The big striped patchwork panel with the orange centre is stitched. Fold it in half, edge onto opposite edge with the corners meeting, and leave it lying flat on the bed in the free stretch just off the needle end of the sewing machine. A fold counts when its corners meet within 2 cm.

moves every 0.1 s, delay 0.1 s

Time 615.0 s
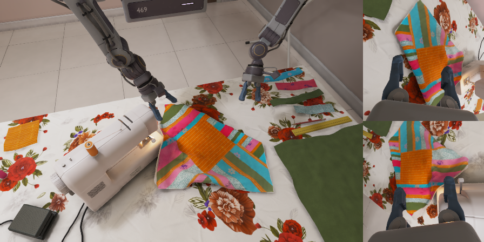C553 R487646368552583478446512417072e438543375 L566661393491576436413463469072e596564433

hold
R501496500500502500500 L500493497500500499500
R502491499499504501500 L501483494501501497500
R504483497499508502500 L501468488502502494500
R504477495498512503500 L502457483504503491500
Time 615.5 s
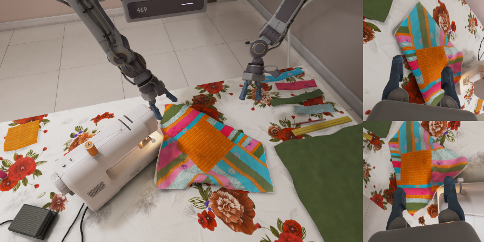C553 R488643368550583475442511419072e439540376 L567656392492577437411466469072e595558433

R504474491498516503500 L503451477505503488500
R503475485497519504500 L505451472506503486500
R501479480497520504500e512483515 L506456469506503484500
R500485476496521504500e485507492 L506464468507503484500
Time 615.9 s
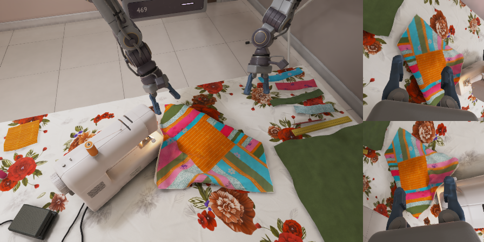C553 R489635364540584464427506432072e445531383 L568640383501581442406481472072e583537428

R498489476496520504500e460534472 L505473470506503484500
R496491477497518504500e452554464 L503480473505502487500
R495493481498514503500e465548474 L502487481504502490500
R496497488e481531486
